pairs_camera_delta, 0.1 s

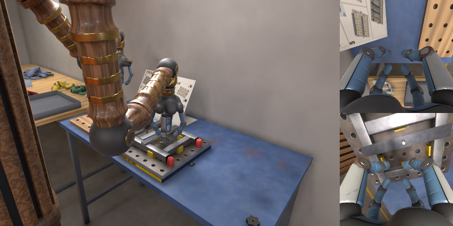R -12 86 994, -1 92 40, 98 9 -16, 54, tips 0 -36 178, 37 0 179, 0 37 179, -36 0 179. L -313 -196 1455, -1 92 39, 5 39 -92, 42, tips 0 31 179, 31 0 179, 0 -30 179, -31 0 179. Base. Camera 1454, 1 -92 -39

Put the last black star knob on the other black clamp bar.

R: position x=+29 y=+21 z=-34 rotation rx=+0.0 ry=-8.3 rz=-3.5 grip=+1 thumb thumb_x=+0 thumb_y=+0 thumb_z=+0 index index_x=+0 index_y=+0 index_z=+0 middle middle_x=+0 middle_y=-1 middle_z=+1 ring ring_x=-1 ring_y=+0 ring_z=+1 | L: position x=+0 y=+0 z=+0 rotation rx=+0.1 ry=+0.0 rz=+0.1 grip=+1 thumb thumb_x=+0 thumb_y=+0 thumb_z=+0 index index_x=+0 index_y=+0 index_z=+0 middle middle_x=+0 middle_y=+0 middle_z=+0 ring ring_x=+0 ring_y=+0 ring_z=+0 | base forward=+0 left=+0 turn_left=+0.0
